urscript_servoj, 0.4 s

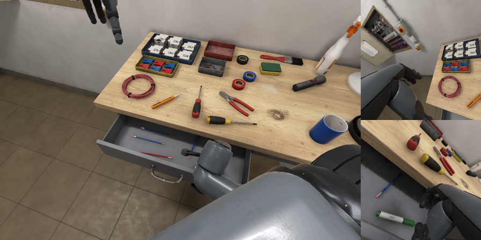R joints -33 26 -31 132 -26 -91 80, 293 -268 882, -15 3 -99, 60 -79 -12, 19, tips 17 22 107, 26 70 108, 6 44 73, -13 41 65. L joints 112 36 -80 74 -98 79 -117, 593 -84 1291, 0 0 -100, -100 0 0, 96, tips 17 13 122, 29 -106 123, 6 -107 125, -18 -107 121. Torso joints 774. Camera 115 -33 1518, 52 -26 -81, -45 -89 0
servoj([-0.5745, 0.4511, -0.5391, 2.2973, -0.4500, -1.5934, 1.4008]) # right
rq_move(206) # right
set_thumb([0.017, 0.022, 0.107]) # right
set_index([0.026, 0.070, 0.108]) # right
set_middle([0.006, 0.044, 0.073]) # right
set_ring([-0.013, 0.041, 0.065]) # right
servoj([1.9517, 0.6319, -1.3986, 1.2907, -1.7084, 1.3769, -2.0359]) # left
rq_move(0) # left
set_thumb([0.017, 0.013, 0.122]) # left
set_index([0.029, -0.106, 0.123]) # left
set_middle([0.006, -0.107, 0.125]) # left
set_ring([-0.018, -0.107, 0.121]) # left
set_torso([0.774])

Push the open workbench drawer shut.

servoj([-0.6241, 0.4448, -0.9138, 2.2115, -1.0029, -1.6283, 1.6695]) # right
set_thumb([0.018, 0.022, 0.107]) # right
set_index([0.026, 0.069, 0.108]) # right
set_middle([0.006, 0.044, 0.074]) # right
set_ring([-0.013, 0.040, 0.067]) # right
servoj([1.9524, 0.6305, -1.3984, 1.2886, -1.7082, 1.3772, -2.0367]) # left
